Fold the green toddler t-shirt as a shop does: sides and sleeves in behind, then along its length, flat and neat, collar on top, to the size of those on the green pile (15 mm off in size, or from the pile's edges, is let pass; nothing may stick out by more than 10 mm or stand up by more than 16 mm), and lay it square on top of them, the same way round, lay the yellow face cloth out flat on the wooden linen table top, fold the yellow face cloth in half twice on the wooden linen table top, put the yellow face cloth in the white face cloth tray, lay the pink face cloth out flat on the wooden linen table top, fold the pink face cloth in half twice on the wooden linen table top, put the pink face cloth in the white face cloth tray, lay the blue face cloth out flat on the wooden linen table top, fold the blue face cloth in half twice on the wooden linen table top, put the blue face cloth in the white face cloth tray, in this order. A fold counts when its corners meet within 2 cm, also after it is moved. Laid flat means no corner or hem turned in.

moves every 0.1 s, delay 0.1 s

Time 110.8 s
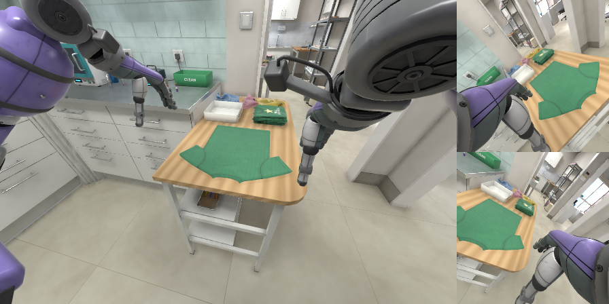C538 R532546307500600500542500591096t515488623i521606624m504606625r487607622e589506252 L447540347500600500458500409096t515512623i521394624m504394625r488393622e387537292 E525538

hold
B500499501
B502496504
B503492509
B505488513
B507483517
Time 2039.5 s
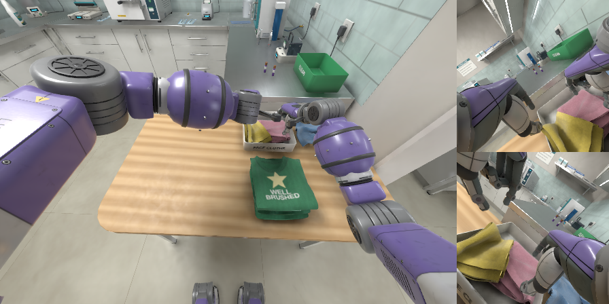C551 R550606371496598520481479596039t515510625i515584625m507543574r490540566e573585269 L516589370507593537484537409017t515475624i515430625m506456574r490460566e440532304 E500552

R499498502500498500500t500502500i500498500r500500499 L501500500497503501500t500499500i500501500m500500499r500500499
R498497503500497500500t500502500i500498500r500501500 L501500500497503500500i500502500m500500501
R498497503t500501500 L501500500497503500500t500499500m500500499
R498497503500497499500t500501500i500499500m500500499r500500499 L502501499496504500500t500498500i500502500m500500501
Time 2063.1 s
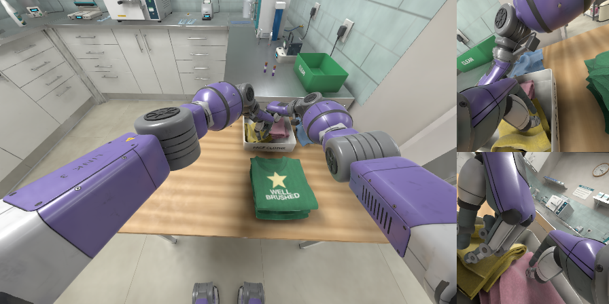C551 R540617390481596520433473569000t515536624i516557626m506544574r490540566e558560295 L529614362502599489410497456000t515464624i516442626m506456574r490460566e469548298 E500552

Rt500498501 L500503501
Ri500498500 L500503500
Rt500499500m500500499r500500499 L500503499
Rt499500500m500500498 L500503500
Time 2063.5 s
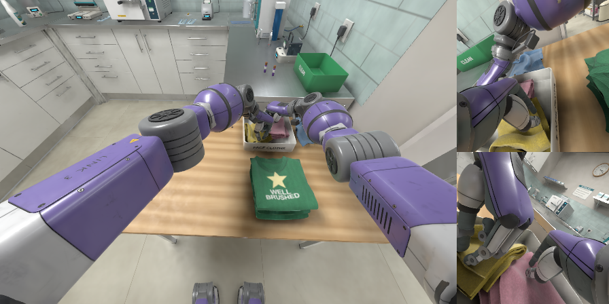C551 R540617390481596520433472569000t515536624i516556626m506544574r490540566e558560295 L529615362502599489410497456000t515464624i516442626m506456574r490460566e470549298 E500552

L500503501
Rr500500499 L501503500
L500503500e515498495
L500503500e517497494
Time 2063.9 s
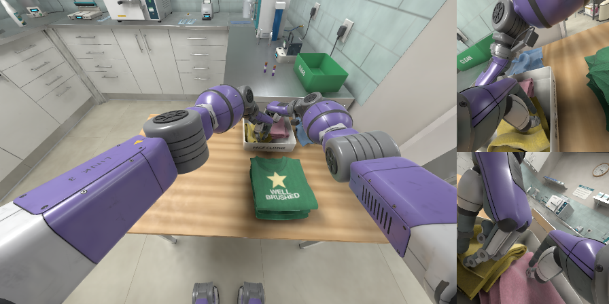C551 R540617390481596520433473569000t515537624i516556626m506544573r490540565e558560295 L529616362502599489410497456000t515464624i516442626m506456574r490460566e472549297 E500552

Rt500499501 L500503499e511498496
L500504499e500502500
Ri500499500 Le494503502
Rt500500499 L499502500
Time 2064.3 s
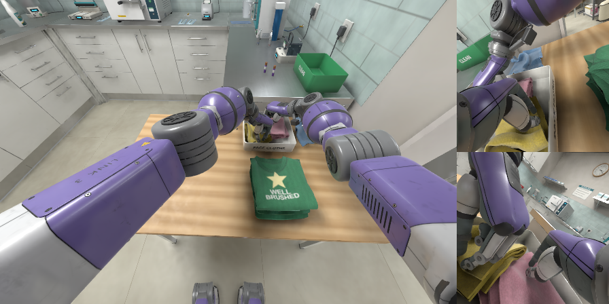C551 R540618390481596520433472569000t515537624i516555626m506544573r490540565e558559296 L529617362502599489410497456000t515464624i516442626m506456574r490460566e476548295 E500552

Rt500501500i500498500
Rm500500501 L499502500t500501501
L500503500
L500504499e495503501
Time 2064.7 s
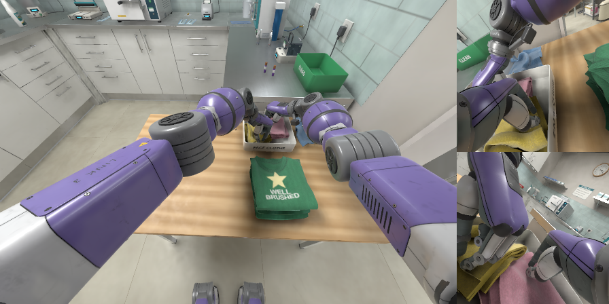C551 R540618390481596520433473569000t515538624i516554626m506544573r490540565e558559296 L529618362502599489410497456000t515464624i516442626m506456574r490460566e475549296 E500552

Rt500501500i500499500 L500503499e497503501
L500500500t500501500e502499499
R500500500
Rt500501500i500498500
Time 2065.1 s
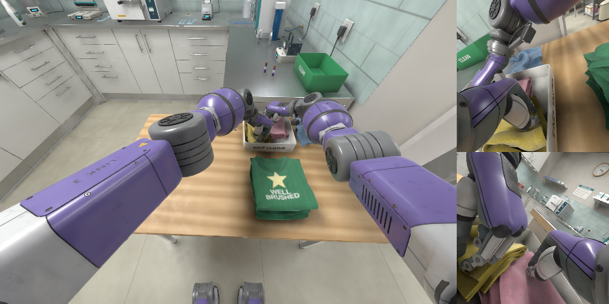C551 R540618390481596520433473569000t515539624i516553626m506544573r490540565e558559296 L529618362502599489410497456000t515464625i516442625m506456574r490460566e475549296 E500552

hold
Rt500501500 Li499499500
Rt500502500i500498500
L499500501t500503500i499497500e494502502
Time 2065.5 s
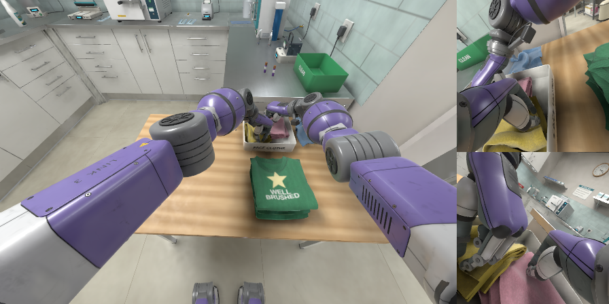C551 R540617390481596520433473569000t515539625i517551626m506544573r490540565e558560295 L529618362502599489410497456000t515464624i516442625m506456574r490460566e475549296 E500552

L499498503502500500500e478505506
Re499497501 L499496501504500500500t500505500i499495500e464506510
L498496500506499500500i499495500e464505508
L498496498505499500500t500504500i499495500e472503505
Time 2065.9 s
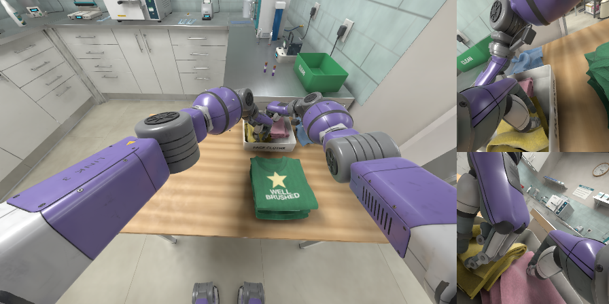C551 R540617390481596520433472569000t515540625i516552626m506544573r490540565e558559296 L529617363501600494411499455006t515468624i515439625m506456575r490460566e464551299 E500552

L499498500t500501500i500499500e487502503
L499499502t500498500m500500499r500500499e497500501
L499500503t500497500i500501500e503499500
L499499503m500500498r500500498
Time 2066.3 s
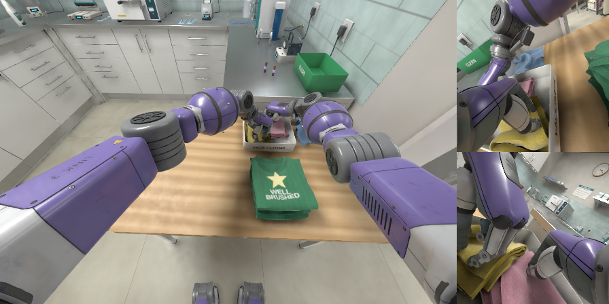C551 R540617390481596520433473569000t515540625i516552626m506544573r490540565e559560295 L528616363501600497411500455006t515468624i516438625m506456574r490460566e461551299 E500552

hold
L500500501
hold
hold
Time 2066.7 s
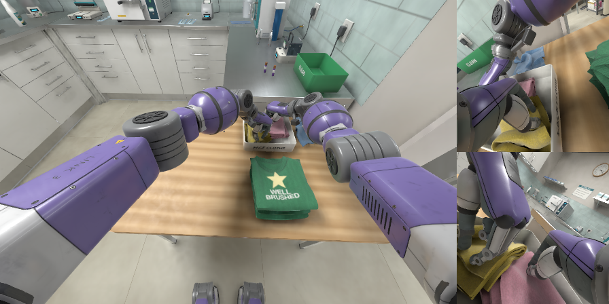C551 R540617390481596520433472569000t515540625i516552626m506544573r490540565e559560295 L528616363501600496411500455005t515467624i515438625m506456573r490460564e462551299 E500552

hold
L500501500
L500502500
hold
L500502500
L500503500
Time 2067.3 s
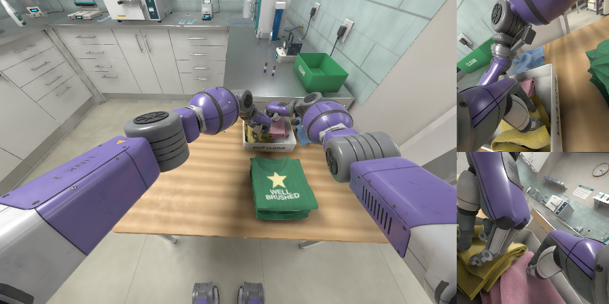C551 R540617390481596520433473569000t515540625i516552626m506544573r490540565e559560295 L528616364501600497411500455005t515467624i515438625m506456573r490460564e462551299 E500552

L500503500
L500503500
L500503500
L500503500
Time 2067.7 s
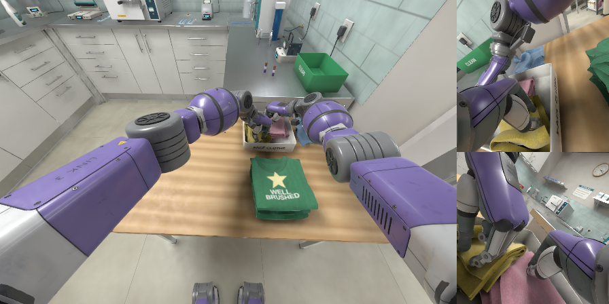C551 R540617390481596520433473569000t515540625i516552626m506544573r490540565e559560295 L528617364501600497411500455005t515467624i515438625m506456573r490460564e463551299 E500552

L500503500501500500500
L500503500
L500503500
L500500500
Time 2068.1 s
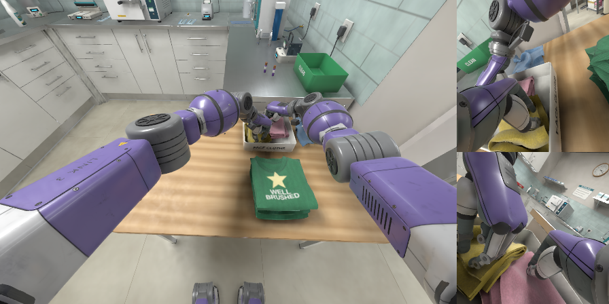C551 R540617390481596520433472569000t515540625i516552626m506544573r490540565e559560295 L528618364501600497411500455005t515467624i515438625m506456573r490460564e463552299 E500552

hold
hold
hold
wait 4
L501501499499501500500
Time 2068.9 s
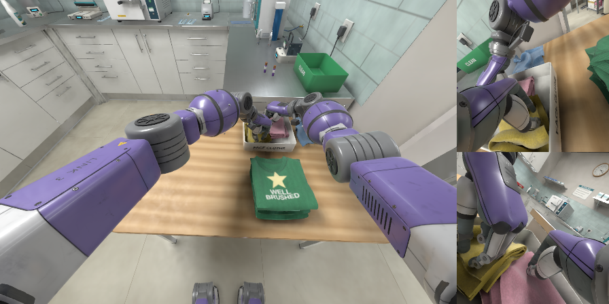C551 R540617390481596520433472569000t515540625i516552626m506544573r490540565e559560295 L528618364501600497411500455004t515467624i515438625m506456573r490460564e463552299 E500552

L501501498
L501501497500501500500
L500501498500501500500
L500501498
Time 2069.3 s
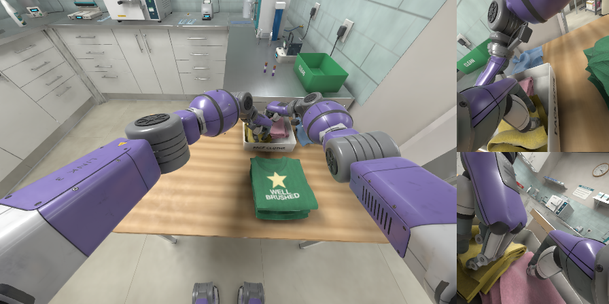C551 R540617390481596520433473569000t515540625i516552626m506544573r490540565e559560295 L528618363501600497410500456004t515466624i515438625m506456573r490460564e462552299 E500552

L501501498499502499500
L501501498
L501501498
L501501498500501500500
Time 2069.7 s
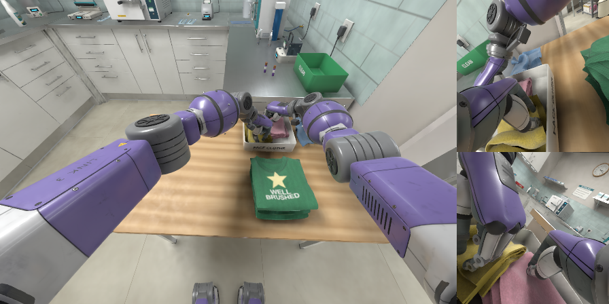C551 R540617390481596520433473569000t515540625i516552626m506544573r490540565e559560295 L529618362502600496409500458004t515466624i515438625m506456573r490460564e463552298 E500552

L501501498
L501501498500502500500
L501501498
L501501498499501500500
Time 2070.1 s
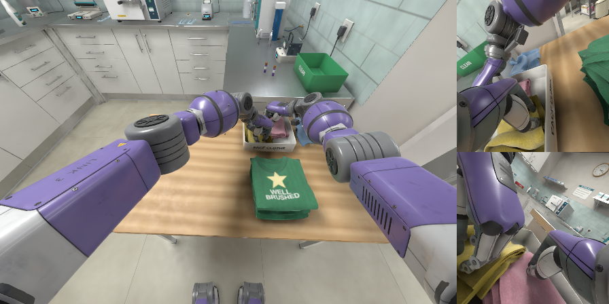C551 R540617390481596520433473569000t515540625i516552626m506544573r490540565e559560295 L529618361502600496409500459004t515466624i515438625m506456573r490460564e462552298 E500552

L501501498499501500500
L501501498
L501501497500501500500
L501501498500501500500
